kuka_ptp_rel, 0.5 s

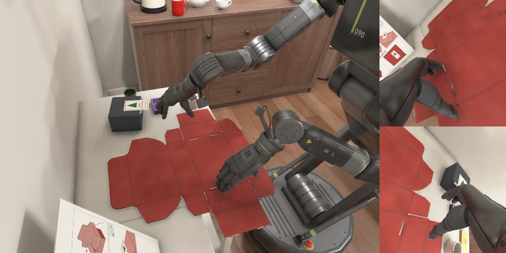R joints 46 7 -38 72 -3 -91 42, 589 -149 869, -12 -21 -97, 95 -30 -5, 85, tips 15 -1 126, 21 96 127, 4 101 126, -12 100 122, -28 100 104. L joints 19 13 -29 102 2 -81 31, 474 118 814, -3 0 -100, -100 0 3, 96, tips 15 11 123, 21 -105 124, 4 -105 126, -12 -106 122, -28 -103 103. Torso joints 341. Base. Camera 736 518 1444, -20 -71 -68, -96 27 0

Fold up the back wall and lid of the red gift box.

R: PTP_REL {A1 13.75, A2 -5.17, A3 5.39, A4 -21.39, A5 8.32, A6 14.02, A7 -7.33}
R: GRIP(82.8)
R: SET_thumb({thumb_x 0.0, thumb_y 4.3, thumb_z 0.6})
R: SET_index({index_x 0.0, index_y -2.8, index_z -0.5})
R: SET_middle({middle_x 0.1, middle_y -4.8, middle_z 0.3})
R: SET_ring({ring_x 0.1, ring_y -6.8, ring_z -0.1})
R: SET_little({little_x 0.9, little_y -7.7, little_z 3.0})
L: PTP_REL {A1 0.88, A2 0.65, A3 -14.14, A4 1.66, A5 -5.47, A6 -1.02, A7 14.06}
L: SET_thumb({thumb_x 0.0, thumb_y -2.1, thumb_z 0.4})
L: SET_index({index_x -0.1, index_y 2.7, index_z 0.9})
L: SET_middle({middle_x 0.0, middle_y 2.1, middle_z -0.2})
L: SET_ring({ring_x 0.0, ring_y 2.0, ring_z 0.1})
L: SET_little({little_x 0.1, little_y 1.1, little_z 2.2})
